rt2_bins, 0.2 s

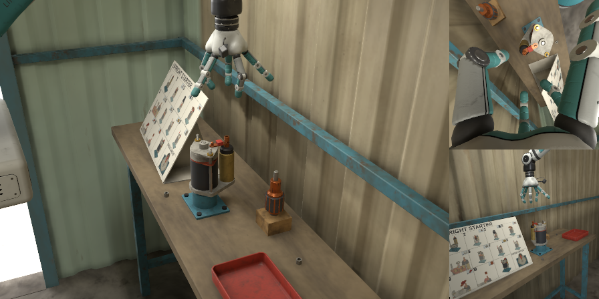R 691 199 350, 0 0 -100, -5 100 0, 77, tips 0 -54 147, 113 -36 129, 24 33 147, -26 36 147, -112 -36 130. Camera 132 -825 757, 42 78 -45, 88 -47 0

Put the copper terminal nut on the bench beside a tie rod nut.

0 129 128 116 128 128 100 162 128 134 128 128 128 128 125 124 128 131 124 128 128 128 128
